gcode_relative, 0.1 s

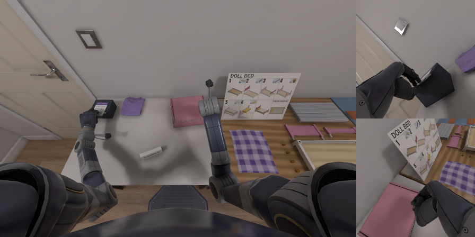R 532 -139 949, 52 38 -76, 19 -93 -33, 0, tips 21 44 80, 17 48 125, 6 44 74, -10 40 66, -22 39 60. L 556 514 861, 74 31 -59, -62 0 -78, 2, tips 15 -39 123, 24 -56 126, 6 -55 126, -10 -40 65, -21 -39 58. Base. Head 0 56. Camera 104 1 1487, 56 0 -83, 0 -100 0

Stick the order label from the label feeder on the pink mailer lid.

T2 G91 G1 X0.0 Y0.0 Z0.0 A0.0 B0.0 C0.0 S0.0
T2 M100 (middle) 0.0 1.2 -0.3
T2 M100 (ring) 0.0 0.0 -1.2
